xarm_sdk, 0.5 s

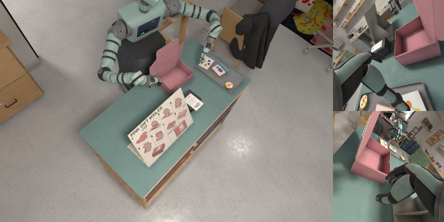R 535 -238 961, -8 9 -99, 29 96 7, 43, tips 13 12 105, 17 67 105, 3 68 105. L 534 185 956, -4 -10 -99, -56 83 -6, 81, tips 13 26 94, 18 -104 95, 3 -104 96. Base. Camera 1219 -732 2239, -34 31 -89, 60 80 5
right.set_servo_cartesian([535.4, -237.8, 960.9, 176.2, -5.9, 163.6])
right.set_gripper_position(457)
right.move_thumb(13.2, 11.6, 104.7)
right.move_index(17.5, 67.4, 105.3)
right.move_middle(3.4, 67.7, 105.2)
left.set_servo_cartesian([533.8, 185.5, 955.8, -176.7, -5.3, -146.1])
left.set_gripper_position(850)
left.move_thumb(13.2, 26.4, 94.1)
left.move_index(17.9, -104.0, 95.0)
left.move_middle(3.5, -104.0, 96.3)
base.move(0.0, 0.0, 0.0)

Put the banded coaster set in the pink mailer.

right.set_servo_cartesian([535.3, -237.6, 961.0, 176.2, -5.9, 163.6])
right.set_gripper_position(458)
right.move_thumb(13.2, 11.5, 104.7)
right.move_index(17.5, 68.0, 105.4)
right.move_middle(3.2, 67.6, 105.2)
left.set_servo_cartesian([603.7, 256.4, 934.8, -177.5, -1.4, -110.4])
left.move_thumb(13.2, 23.3, 95.6)
left.move_index(17.9, -102.0, 95.5)
left.move_middle(3.5, -102.0, 97.2)
base.move(0.0, -0.1, 0.0)
